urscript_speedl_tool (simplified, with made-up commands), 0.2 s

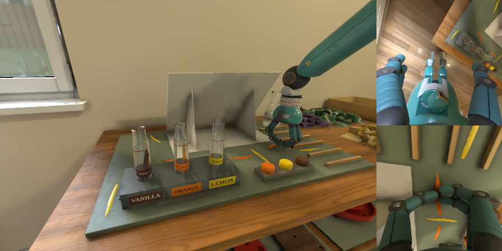R 334 264 489, -1 100 -1, 44 0 -90, 1, tips 0 -11 129, 12 8 130, -12 7 130. L -222 -136 153, -1 100 0, 70 0 72, 126, tips 0 75 145, 12 -74 147, -12 -74 147. Base. Head -46 21. Camera 293, 0 36 93, 100 0 0

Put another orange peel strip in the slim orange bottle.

right: speedl(in_tool([-0.001, 0.001, -0.002, 0.00, 0.00, 0.00]), a=5)
right: rq_move(255)
right: set_thumb([0.000, 0.000, 0.000])
right: set_index([0.000, 0.000, 0.000])
right: set_middle([0.000, 0.000, 0.000])
left: speedl(in_tool([0.000, 0.000, 0.000, 0.00, 0.00, 0.00]), a=5)
left: rq_move(0)
left: set_thumb([0.000, 0.000, 0.000])
left: set_index([0.000, 0.000, 0.000])
left: set_middle([0.000, 0.000, 0.000])
set_base([0.000, 0.000, 0.00])
set_head([0.00, 0.00])
